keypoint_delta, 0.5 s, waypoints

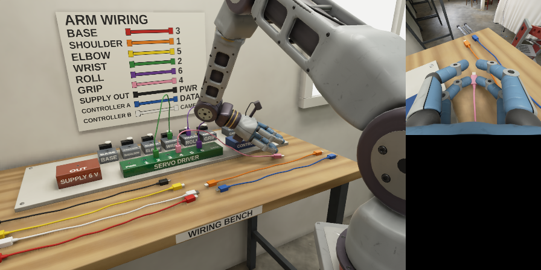R 225 329 813, 86 51 -5, -6 0 -100, 11, tips 18 -15 144, 18 12 143, -18 11 144, -18 -11 144. Camera 376, -1 34 94, 100 4 0

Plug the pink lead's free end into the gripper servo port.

R500518500501501515500501486t500494503i500509503m500510503r500490503
